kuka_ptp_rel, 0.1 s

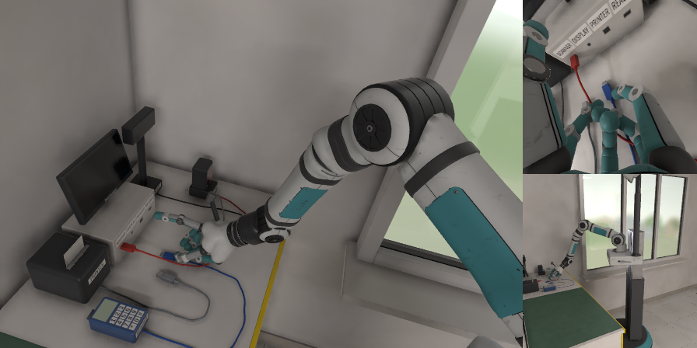R joints 19 63 94 113 39 27, 730 -80 33, 69 37 -63, -55 -30 -78, 85, tips 0 -114 131, 17 -6 147, -9 -13 115, 13 -18 89, -17 -5 147. Torso joints 793. Base. Camera 267 346 762, 44 -67 -60, -77 -62 13

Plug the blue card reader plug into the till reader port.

PTP_REL {A1 -0.19, A2 0.73, A3 -0.40, A4 0.48, A5 0.05, A6 -0.44}
GRIP(86.8)
